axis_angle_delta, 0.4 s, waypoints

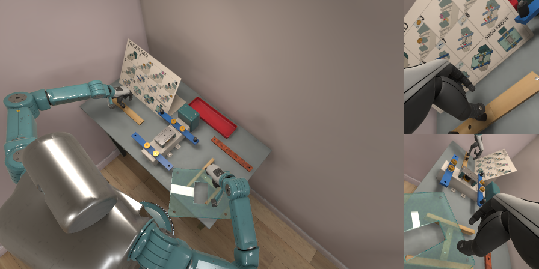R 384 -268 172, 0 0 -100, 54 84 0, 25, tips 15 19 124, 15 75 126, 6 43 74. L 556 338 77, 0 1 -100, -98 19 0, 18, tips 15 -23 124, 15 -70 125, 6 -44 74. Base. Camera 109 -297 1120, 42 16 -90, 48 -87 7

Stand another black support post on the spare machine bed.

right position: 0.0 0.0 0.0; rotation: 0.75 0.55 0.37 0.5; gripper: 2.5; thumb: 0.0 0.0 0.0; index: 0.0 0.0 0.0; middle: 0.0 0.0 -0.1
left position: -0.7 3.3 -1.0; rotation: -0.06 -0.05 -1.00 1.6; gripper: 1.8; thumb: 0.0 0.0 0.0; index: 0.0 0.0 0.0; middle: 0.0 0.1 0.0
base: 0.0 0.0 0.0
